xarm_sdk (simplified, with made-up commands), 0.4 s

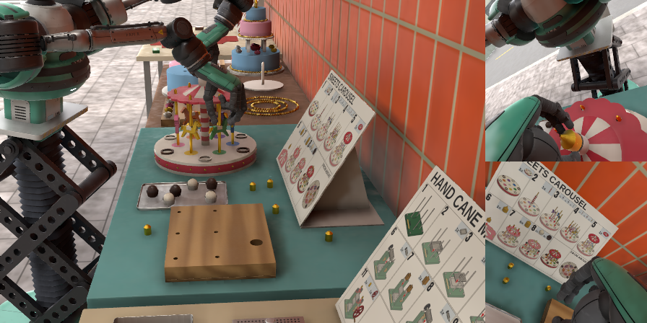R 570 -176 190, 0 0 -100, 98 19 0, 21, tips 13 20 124, 21 55 126, 7 57 125, -10 40 66, -22 39 59. L 431 138 225, -2 1 -100, 77 63 -1, 32, tips 15 -23 124, 24 -70 125, 6 -70 125, -10 -40 62, -21 -39 57. Base. Camera 858 -1389 573, -19 91 -37, 98 20 -1
right.set_servo_cartesian([570.0, -176.1, 189.6, 179.7, -0.1, 101.0])
right.set_gripper_position(186)
right.move_thumb(13.1, 19.9, 124.0)
right.move_index(20.9, 54.7, 125.6)
right.move_middle(6.6, 57.0, 125.0)
right.move_ring(-9.7, 40.1, 65.8)
right.move_little(-21.5, 38.9, 59.5)
left.set_servo_cartesian([431.1, 137.8, 224.6, -179.7, -1.1, 129.4])
left.set_gripper_position(281)
left.move_thumb(14.9, -23.3, 124.1)
left.move_index(24.3, -70.2, 125.3)
left.move_middle(5.8, -69.9, 124.8)
left.move_ring(-9.6, -39.8, 61.9)
left.move_little(-21.3, -39.2, 57.1)
base.move(0.0, 0.0, 0.0)

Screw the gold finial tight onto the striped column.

right.set_servo_cartesian([569.9, -176.2, 189.6, 179.7, -0.1, 101.0])
right.set_gripper_position(185)
right.move_thumb(13.0, 19.7, 124.0)
right.move_index(20.9, 54.6, 125.6)
right.move_middle(6.6, 57.1, 124.7)
right.move_ring(-9.8, 40.3, 65.7)
right.move_little(-21.4, 39.0, 59.5)
left.set_servo_cartesian([431.0, 138.4, 225.2, -180.3, -1.1, 179.0])
left.set_gripper_position(280)
left.move_thumb(15.1, -23.0, 124.2)
left.move_index(23.3, -70.2, 125.3)
left.move_middle(5.8, -70.3, 124.8)
left.move_ring(-9.6, -39.4, 64.5)
left.move_little(-21.2, -39.0, 59.4)
